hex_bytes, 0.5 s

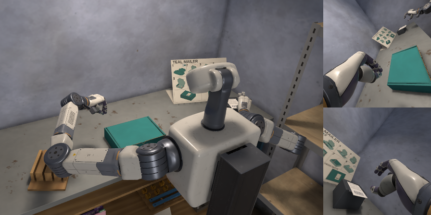R 552 918 1569, 15 45 88, 8 -89 45, 41, tips 15 19 124, 23 75 125, 6 75 125, -10 40 66, -21 39 59. L -228 847 1252, 24 91 35, -50 42 -76, 0, tips 15 -41 124, 24 -50 125, 7 -50 125, -9 -42 60, -21 -40 54. Base. Camera 1923, 4 54 84, 100 -8 0

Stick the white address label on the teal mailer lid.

7FA5E391B80080080091A8008008008008008008008008008008008008008008007FE906A34800800800FFF800800800800800800800800800800800800800800800800800800
